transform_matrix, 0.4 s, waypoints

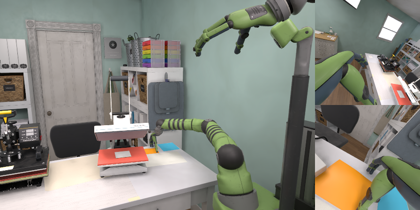R 116 -1033 15, 0 -1 -100, -5 -100 1, 109, tips 15 -22 143, 23 103 144, 6 100 144. L 350 21 714, 3 -77 -64, -100 -4 0, 118, tips 15 27 141, 23 -110 144, 6 -110 144. Camera 758 545 681, -38 -90 -18, -92 39 0
right matrix: 0.999 -0.050 0.004 0.116 -0.050 -0.999 -0.012 -1.033 0.005 0.012 -1.000 0.015; gripper: 0.109; thumb: 0.015 -0.022 0.143; index: 0.023 0.103 0.144; middle: 0.006 0.100 0.144
left matrix: 0.026 -0.999 0.033 0.350 -0.639 -0.042 -0.768 0.021 0.769 -0.001 -0.639 0.714; gripper: 0.118; thumb: 0.015 0.027 0.141; index: 0.023 -0.110 0.144; middle: 0.006 -0.110 0.144

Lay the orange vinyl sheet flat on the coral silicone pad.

right matrix: 0.999 -0.051 0.004 0.133 -0.051 -0.999 -0.012 -1.041 0.004 0.012 -1.000 0.015; thumb: 0.015 -0.021 0.143; middle: 0.006 0.103 0.144
left matrix: 0.026 -0.999 0.033 0.350 -0.638 -0.042 -0.769 0.021 0.770 -0.001 -0.639 0.714
